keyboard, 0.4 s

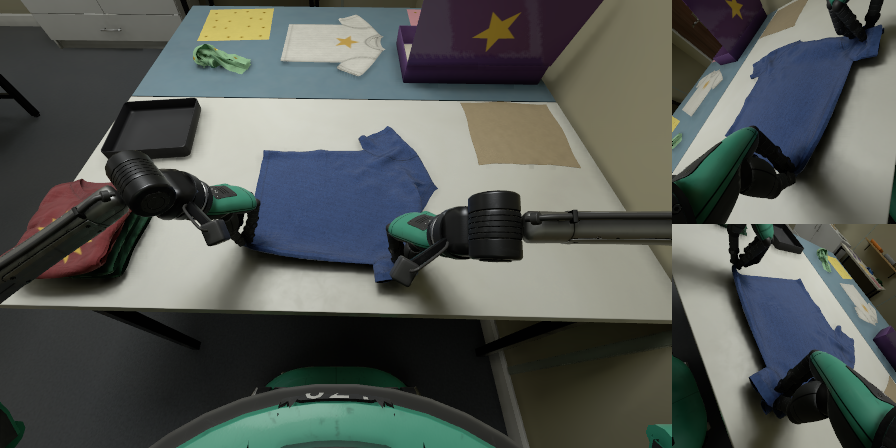R 119 465 213, 8 99 -14, -49 16 86, 0, tips 14 40 124, 21 52 126, 4 51 125, -12 47 122, -28 49 109. L -171 464 268, -10 99 -12, -61 -16 -78, 0, tips 16 -38 125, 22 -50 125, 8 -48 126, -13 -47 122, -27 -49 110. Base. Head 0 51. Camera 1296, 0 84 54, 100 0 0

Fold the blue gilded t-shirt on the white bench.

R> d3 r23 w11 i1 q1 j1 L> d3 r23 w10 i1 l1
